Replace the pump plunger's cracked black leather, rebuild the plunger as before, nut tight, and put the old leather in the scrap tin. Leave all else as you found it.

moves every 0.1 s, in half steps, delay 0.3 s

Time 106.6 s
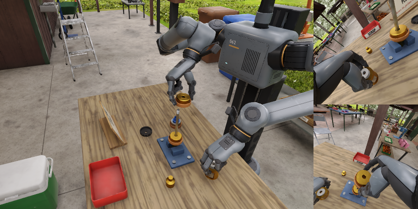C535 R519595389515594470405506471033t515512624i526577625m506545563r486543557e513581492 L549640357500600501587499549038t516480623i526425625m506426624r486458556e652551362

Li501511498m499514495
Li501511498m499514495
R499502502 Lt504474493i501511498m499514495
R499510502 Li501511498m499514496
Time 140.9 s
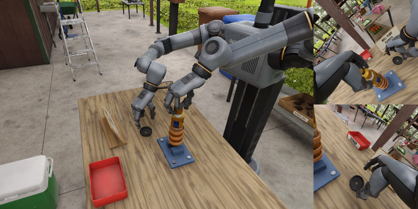C535 R486640415507600494424502435045t517504624i527588625m506544575r487541566e509593523 L520601388500600501584499554040t517482624i526425624m506425625r487460566e623520379

L497500503498388499500e410494565
L499502502501388498500
L500500500501388498500e416520558
L500502500501388498500e419528555
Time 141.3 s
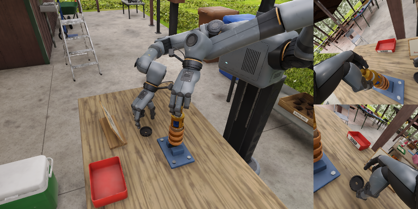C535 R486640415507600494424502435045t517504624i527588625m506544575r487541566e509593523 L519601388499600500528500596040t517482624i526425624m506425625r487460566e611519386

L499500504501388498500e424536552
L499500504501388498500
L499502502500390500500
L501502498502404501500t500495500i500504500m500505500e454548525
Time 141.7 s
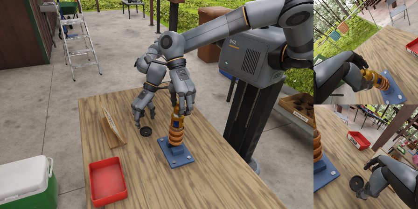C535 R486640415507600494424502435045t517504624i527588625m506544575r487541566e509593523 L519601387499600500440499580040t517482624i526425624m506425625r487460566e590524401

L502500499502436499500e467524537
L501498502500468500500t500495500i500504500m500505500e481508534
Lt500495500i500504500m500505500
L499498502500498500500t500496500i500504500
